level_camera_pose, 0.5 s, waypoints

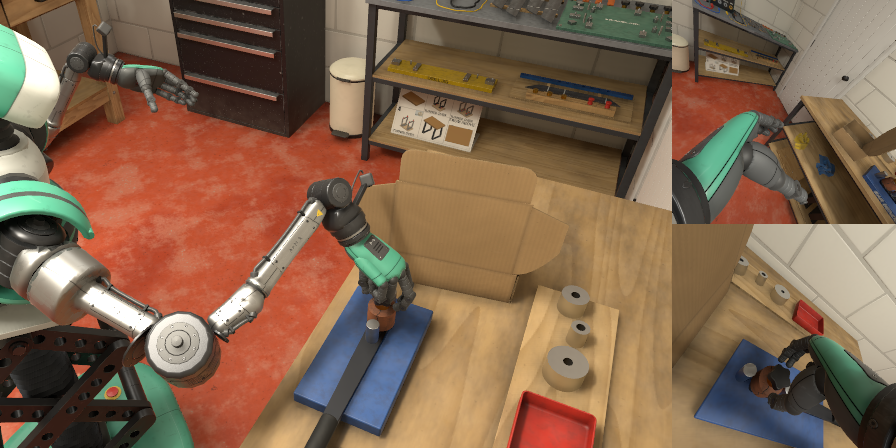R 95 777 720, 0 100 -1, 87 0 -50, 50, tips 15 14 125, 24 79 126, 6 79 125, -10 40 66, -21 39 59. L -366 669 1219, 67 45 -59, -60 -14 -79, 96, tips 15 12 123, 21 -106 124, 4 -106 125, -13 -107 122, -28 -104 102. Base. Camera 891, 1 65 76, 100 -1 0
R524694430500600499587500450050t500500500i500500500m500500500r500500500l500500500 L409667555567545441440486421096t500500500i500500500m500500500r500500500l500500500 B500500500

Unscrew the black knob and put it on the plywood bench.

R531695424500600499599500484048t499502499r500501500
